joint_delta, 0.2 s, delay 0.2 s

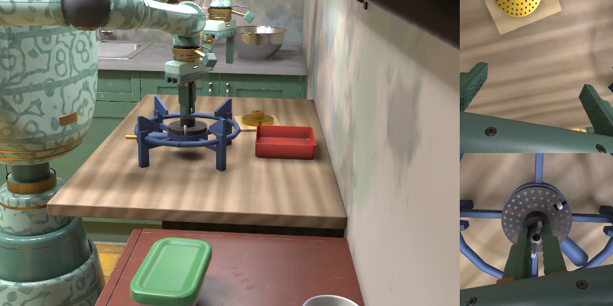R joints 99 -14 -102 73 -112 94 -116, 403 142 119, 0 1 -100, -10 -99 -1, 14. L joints 84 89 -73 125 131 -116 74, 343 413 185, 0 1 -100, 0 -100 -1, 110. Torso joints 352. Base. Camera 1098 -969 473, -43 84 -34, 88 47 2

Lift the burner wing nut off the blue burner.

R521502511505511515497486 L501499501501502498503496 B500500500
